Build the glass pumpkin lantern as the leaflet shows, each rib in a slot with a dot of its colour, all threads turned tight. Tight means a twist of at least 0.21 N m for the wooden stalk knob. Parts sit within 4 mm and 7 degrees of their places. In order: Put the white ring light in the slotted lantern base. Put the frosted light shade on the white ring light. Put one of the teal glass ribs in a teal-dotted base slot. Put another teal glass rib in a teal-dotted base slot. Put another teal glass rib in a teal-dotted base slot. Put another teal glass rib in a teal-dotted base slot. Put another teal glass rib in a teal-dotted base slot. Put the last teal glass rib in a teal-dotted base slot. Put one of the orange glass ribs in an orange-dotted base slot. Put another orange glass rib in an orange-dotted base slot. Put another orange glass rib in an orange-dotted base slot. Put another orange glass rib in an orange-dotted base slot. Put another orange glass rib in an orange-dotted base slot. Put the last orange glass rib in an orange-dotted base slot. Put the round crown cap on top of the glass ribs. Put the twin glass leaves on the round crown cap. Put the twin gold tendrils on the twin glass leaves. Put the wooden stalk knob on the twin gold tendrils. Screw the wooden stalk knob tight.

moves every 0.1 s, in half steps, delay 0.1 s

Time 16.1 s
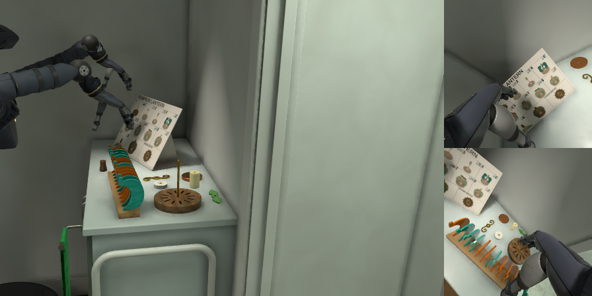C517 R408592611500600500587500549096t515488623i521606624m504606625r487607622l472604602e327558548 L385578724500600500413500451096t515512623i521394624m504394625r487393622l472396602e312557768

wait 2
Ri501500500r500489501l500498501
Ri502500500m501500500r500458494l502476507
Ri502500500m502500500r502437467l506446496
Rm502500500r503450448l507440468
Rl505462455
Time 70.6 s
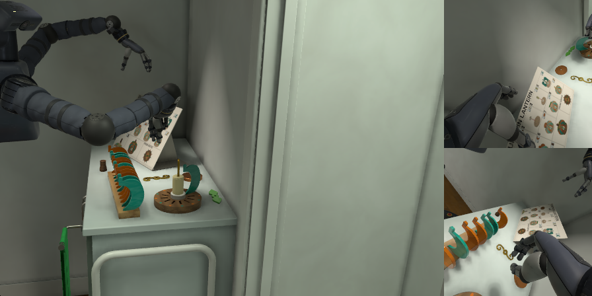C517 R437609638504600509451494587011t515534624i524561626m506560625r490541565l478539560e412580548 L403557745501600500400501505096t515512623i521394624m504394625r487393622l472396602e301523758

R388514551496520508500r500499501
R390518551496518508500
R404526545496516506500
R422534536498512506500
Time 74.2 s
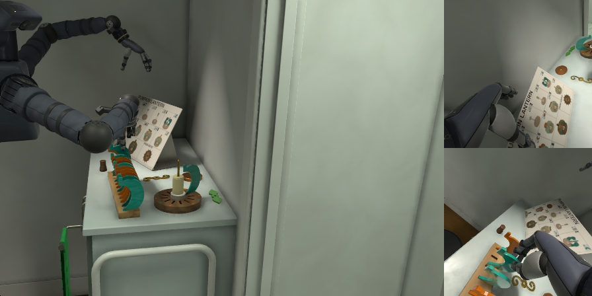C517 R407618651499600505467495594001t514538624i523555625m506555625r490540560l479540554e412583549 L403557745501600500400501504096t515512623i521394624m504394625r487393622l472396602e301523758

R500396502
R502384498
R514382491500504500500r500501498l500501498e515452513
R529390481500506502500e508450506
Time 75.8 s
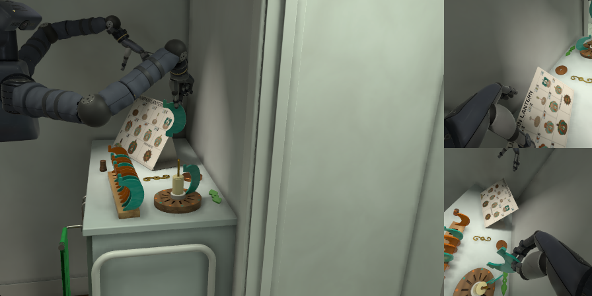C517 R468571612500600506514494599001t515538624i524555625m506555625r490542556l478542551e413564546 L403557745501600500400501504096t515512623i521394624m504394625r487393622l472396602e301523758

R582538450500520498500
R564568461500514498500
R541594474498508498500
R519612489498504498500
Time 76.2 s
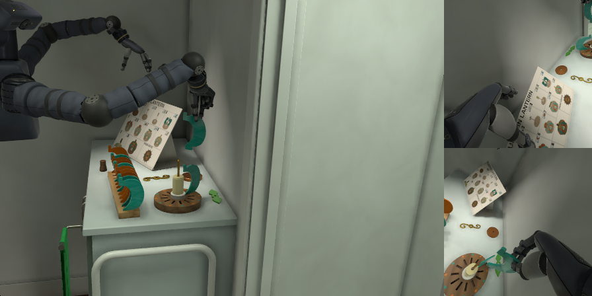C517 R483584603501600506525494597001t515538624i524555625m506555625r490542556l478542551e413567547 L403557745501600500400501504096t515512623i521394624m504394625r487393622l472396602e301523758

R506618496
R500616498e481540477
R498606500e485530483
R498590500
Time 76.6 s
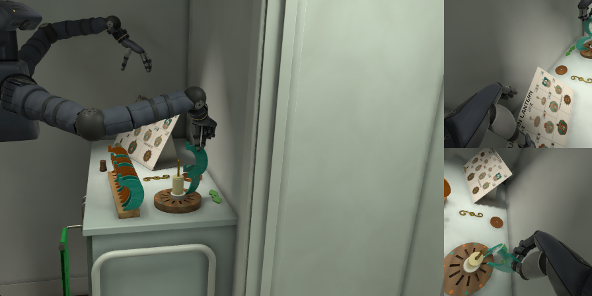C517 R484610603501600505526495597001t515538624i524555625m506555625r490542556l478542551e410576543 L403557745501600500400501504096t515512623i521394624m504394625r487393622l472396602e301523758

R500566500
R500546500
R498522502
hold
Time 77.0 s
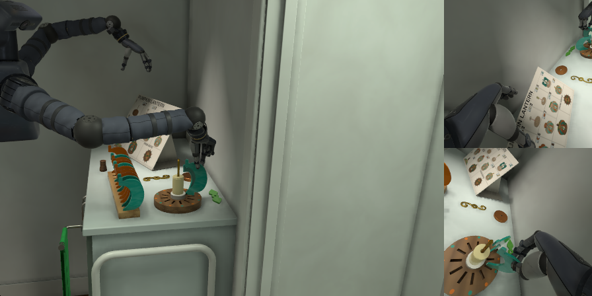C517 R484621603501600505526495597001t515538624i524555625m506555625r490542556l478542551e409580543 L403557745501600500400501504096t515512623i521394624m504394625r487393622l472396602e301523758

R498496500500502500500
hold
R500498500
R502500500
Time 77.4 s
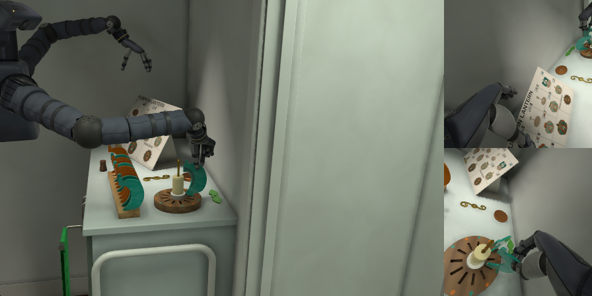C517 R484621603501600505526495596001t515538624i524555625m506555625r490542556l478542551e409580543 L403557745501600500400501504096t515512623i521394624m504394625r487393622l472396602e301523758

R502508500
R502514498
R502518498
R500518500
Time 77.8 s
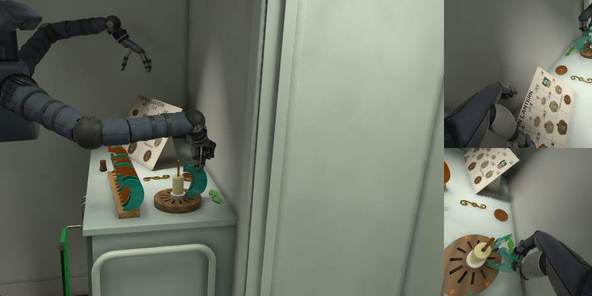C517 R484624602501600505526495596001t515538624i524555625m506555625r490542556l478542551e409581543 L403557745501600500400501504096t515512623i521394624m504394625r487393622l472396602e301523758

R498518500500500498500
R496516502498500498500
R496510502
hold
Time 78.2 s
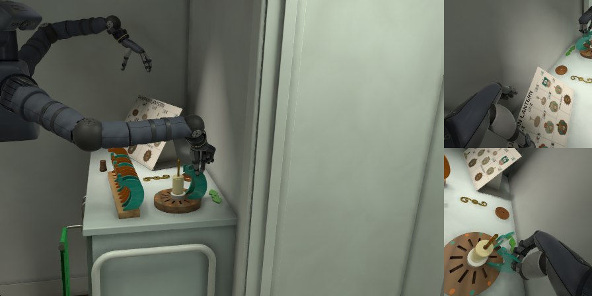C517 R484627603502600504526495596001t515538624i524555625m506555625r490542556l478542551e408582543 L403557745501600500400501504096t515512623i521394624m504394625r487393622l472396602e301523758

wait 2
Rt500505499i499497499m500497499
Rt501500500i500499500m500499500
Rt500499500i500502500m500502500
R500496500t500498500i500503500m500503500
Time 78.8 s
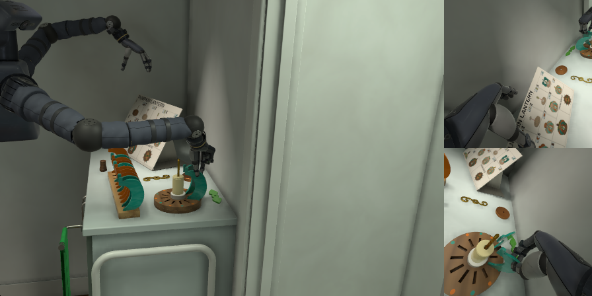C517 R484627603502600504526495596004t515537625i524555626m506556625r490542556l478542551e408582543 L403557745501600500400501504096t515512623i521394624m504394625r487393622l472396602e301523758

R500494500t500497500i500504500m500504500
R500490498i500503500m500503500
R500478498i500502500r500500503l500498504
R500464498r500499504l500499503
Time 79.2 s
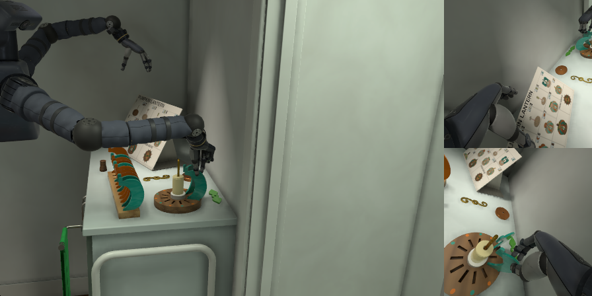C517 R484625602502600504526495596011t514534625i524559625m506560625r490542557l478541551e409581543 L403557745501600500400501504096t515512623i521394624m504394625r487393622l472396602e301523758

R498460498i500501500r500498507l501498505
R498464498l500499503
R500478500r500500504
R500492500r500500502l500500502
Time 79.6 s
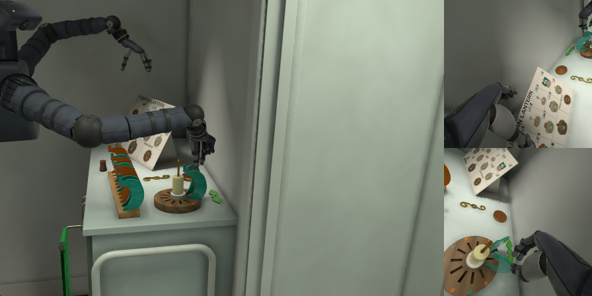C517 R484617602502600504526495596011t515534625i524560625m506560625r490540564l478539556e409579542 L403557745501600500400501504096t515512623i521394624m504394625r487393622l472396602e301523758

Rr500500502
Rr500500502l501500502
hold
Rl501500501 B500500493
Rl500500501 B500500481
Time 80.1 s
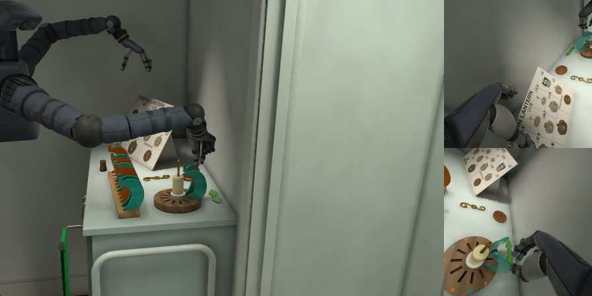C517 R484617601502600504527495596011t515534625i524560625m506560625r490540566l479539559e408579542 L404557745501600500400501505096t515512623i521394624m504394625r487393622l472396602e302523758

R500500496 B500500467
R500502494500502500500 L504498494 B500500455
R500502494 B500500444
L502500494 B500500436
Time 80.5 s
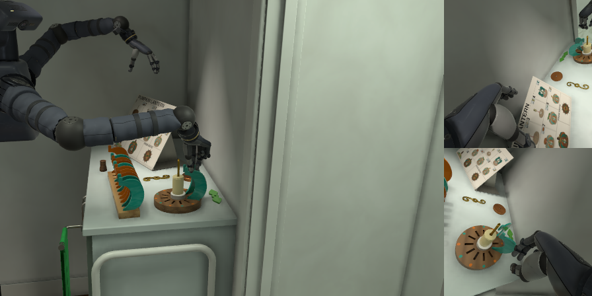C517 R478617577503600503540496592011t515534625i524560625m506560625r490540566l478539559e395579528 L418557730501600500402501518096t515512623i521394624m504394625r487393622l472396602e319523757

R500500496 B500500431
B500500428
L498498500 B500500427
B500500429
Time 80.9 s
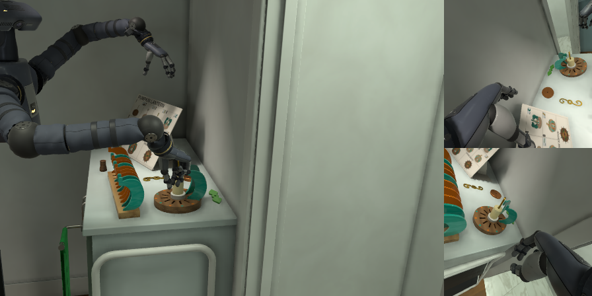C517 R462617539503600503559496580011t515534625i524560625m506560625r490540566l478539559e371579509 L437557701501600500408501539096t515512623i521394624m504394625r487393622l472396602e346523749

B500500434
B500500441
B500500450
R500498504 B500500460
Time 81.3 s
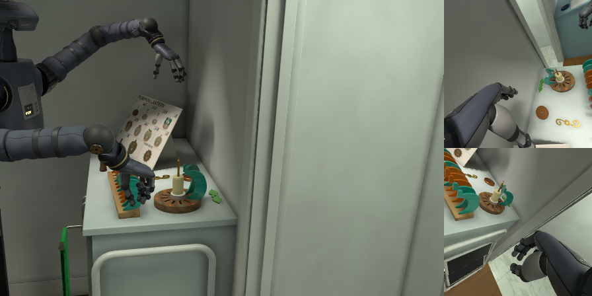C517 R442618510504600503573495568011t515534625i524560625m506560625r490540566l478539559e347579498 L448557674501600500417500556096t515512623i521394624m504394625r487393622l472396602e367523739

L500500506 B500500473
R502498504 B500500487
R502498506 L498502506
hold
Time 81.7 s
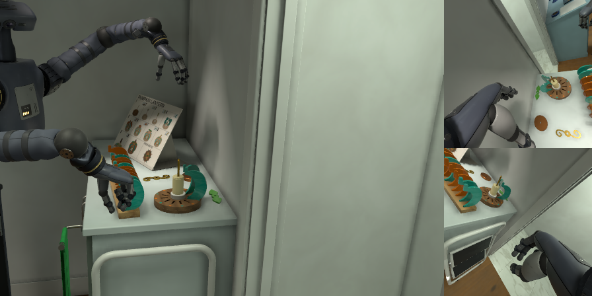C517 R436617503504600502577495564011t515534625i524560625m506560625r490540566l478539559e340579496 L450557667501600500420500560096t515512623i521394624m504394625r487393622l472396602e373523735

L500500504
hold
hold
hold
